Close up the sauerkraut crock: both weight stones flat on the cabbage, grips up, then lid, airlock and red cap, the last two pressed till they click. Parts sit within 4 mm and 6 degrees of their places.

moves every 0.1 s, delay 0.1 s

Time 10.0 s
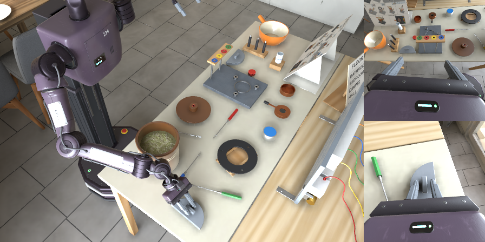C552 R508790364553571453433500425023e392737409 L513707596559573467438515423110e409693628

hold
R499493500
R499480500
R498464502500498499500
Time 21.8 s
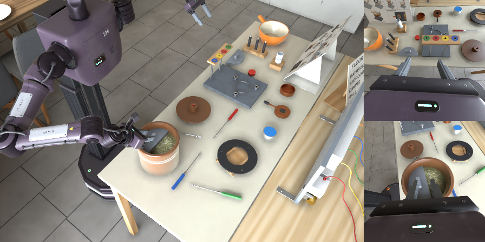C552 R466744424552569550570500428032e356704390 L532726598559573464439511422070e418691631

R491483467502517498500 L535536506498498500500
R490483468501517498500 L535537506498498500500e533505501
R488483468501517497500 L535537506498499500500
R488484468501517497500 L535536506498499500500
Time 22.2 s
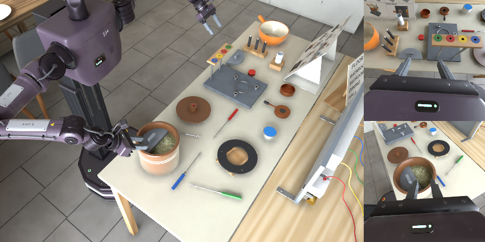C552 R462736408567566534546500411032e342689393 L549744601558572462440507420070e432691632

R487485469501517497500 L534537506498499500500
R485485469501517497500 L534537505498499500500
R484484469501517497500 L534537505498499501500
R483485470501517498500 L533537505498498501500
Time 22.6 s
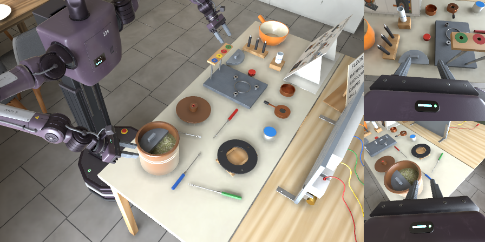C552 R457729394576563517521500402032e332670400 L565761604558571460441503420070e449691630

R483486472500516498500 L532536505498498500500
R483487474500515497500 L529533506
R485489479500512498500 L521527504
R489492485500509499500 L512521502500500500500
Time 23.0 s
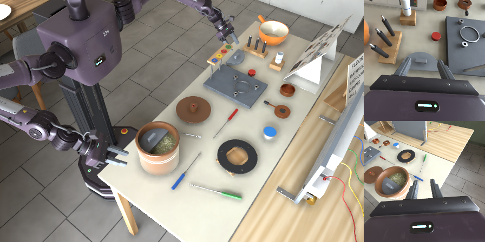C552 R450723383580560498498500400032e326660409 L578777606557571459442500419070e469689622

R493496492500505499500 L504511500
R496499497 L500503499
R497500499 L499499500
R498500500500500500500e500505498
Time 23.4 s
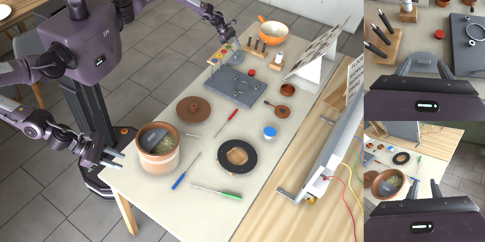C552 R448722380580559493491500400032e324658412 L581781606557571459442500419070e476689617

hold
R499500500
hold
hold
L498498499
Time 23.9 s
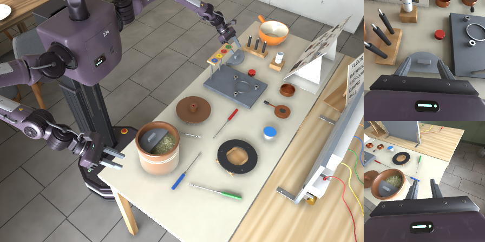C552 R448722380580559493491500400032e323659412 L581781606557571459442500419070e476689617

L497497499
hold
hold
hold
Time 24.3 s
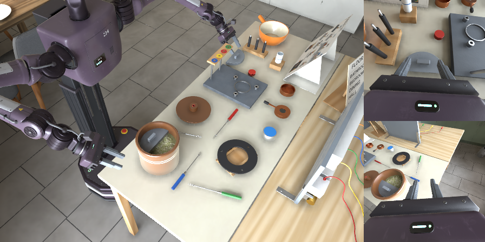C552 R448722380580559493491500400032e323659412 L580781606557571459442500419070e476689618

L502506499
L505513498
L505514496
L504512496
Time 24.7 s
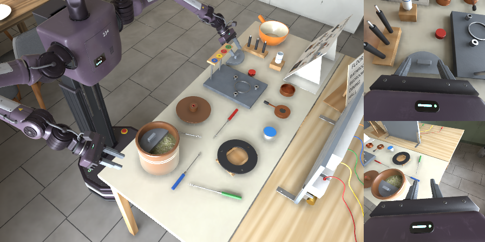C552 R448722380580559493491500400032e323659412 L582785605557571459442500419070e479690615

L503509496499499499500
L502508497e504510494
L501504498e502508497
L500501499e500504499
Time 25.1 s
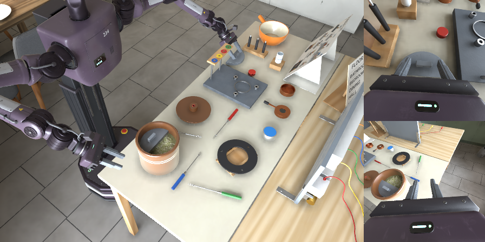C552 R448722380580559493491500400032e323659412 L584790604558570459442500418070e483694611

hold
L498499501
hold
hold
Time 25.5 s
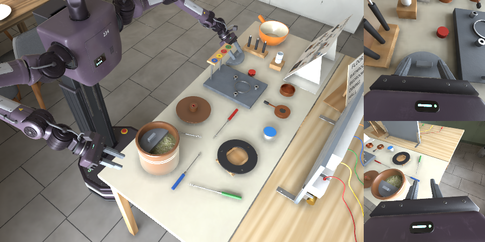C552 R448722380580559493491500400032e323659412 L584790604558570459442500418070e483695611

L499499499500500500462
hold
hold
hold
hold
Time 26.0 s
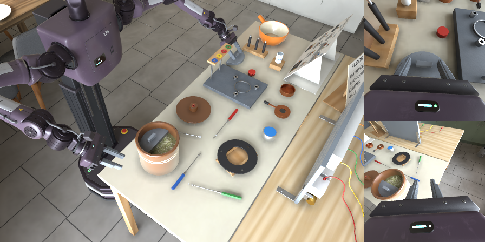C552 R448722380580559493491500400032e323659412 L584790604558570459442500418063e483695611

hold
hold
hold
L499496500
L499485500
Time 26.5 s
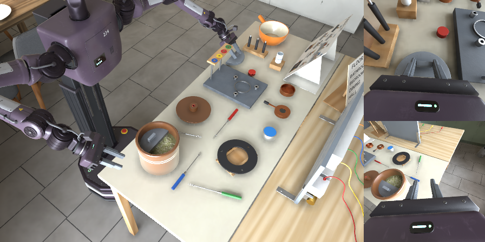C552 R448722380580559493491500400032e323659412 L584790604558570459442500418044e483695611

L499471500
L499456500
L498446500
L498441499
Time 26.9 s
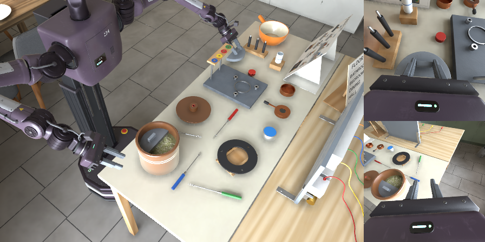C552 R448722380580559493491500400032e323659412 L584780604558571459443500418044e477690617

L498441499
L499442498
L498444496
L491452482
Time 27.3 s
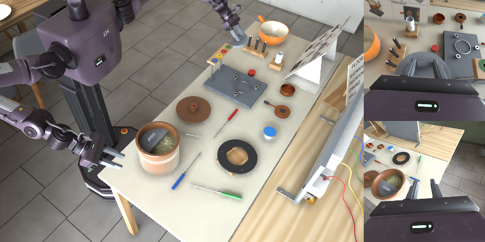C552 R448722380580559493491500400032e323659412 L584755604558571459443500418044e469688622

L482462467
L477473456
L475481452
L474487451500501500500
